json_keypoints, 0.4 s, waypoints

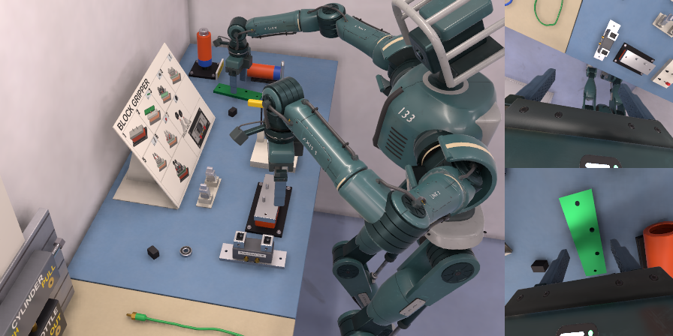R 502 -560 43, 0 0 -100, -38 -93 0, 72. L 418 232 341, 0 0 -100, 0 -100 0, 110. Base. Camera 498 1096 1161, -2 -74 -67, -100 2 2
{"right": {"points": [501.7, -559.5, 163.5, 519.1, -517.0, 43.4, 484.3, -602.1, 43.5]}, "left": {"points": [418.3, 232.4, 461.2, 418.2, 167.2, 341.3, 418.1, 297.2, 341.2]}, "base": [0.0, 0.0, 0.000]}

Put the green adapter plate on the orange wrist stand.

{"right": {"points": [502.2, -557.4, 134.7, 517.6, -521.9, 14.6, 487.9, -594.0, 14.8]}, "left": {"points": [418.5, 232.3, 461.1, 418.4, 167.2, 341.2, 418.3, 297.2, 341.0]}, "base": [-0.2, 0.1, 0.000]}
